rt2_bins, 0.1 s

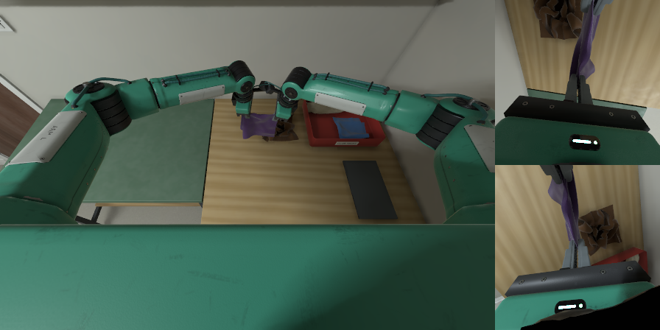R 677 -114 235, 27 17 -95, 96 -16 24, 4. L 692 -2 234, 22 -11 -97, -96 14 -24, 4. Base. Head 0 60. Camera 124 -1 815, 50 0 -87, 0 -100 0

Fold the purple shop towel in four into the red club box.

0 138 124 129 128 127 137 246 134 125 129 128 126 137 250 128 128 128 128 128
